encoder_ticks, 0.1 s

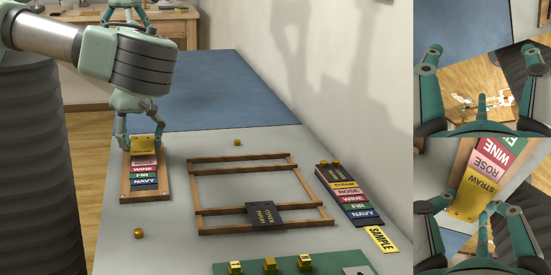R joints 76 38 -94 129 -136 101 70, 350 -131 870, -5 5 -100, -98 17 5, 44, tips 0 -58 146, 12 10 147, -13 10 147. L joints 106 43 -93 122 -112 110 -46, 403 175 1051, 0 0 -100, 0 -100 0, 142, tips 0 82 147, 71 -41 147, -71 -41 147. Torso joints 381. Base. Camera 228 -1071 1295, 28 87 -40, 95 -31 -1
2918,2483,973,3518,506,3202,2844,44,0,-58,146,12,10,147,-13,10,147,3251,2536,989,3441,775,3298,1523,142,0,82,147,71,-41,147,-71,-41,147,381,0,0,2048

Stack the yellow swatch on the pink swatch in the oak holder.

2906,2482,969,3512,494,3195,2850,29,0,-50,146,9,5,145,-12,7,146,3251,2536,988,3441,775,3299,1523,142,0,82,147,71,-41,147,-71,-41,147,381,0,0,2048
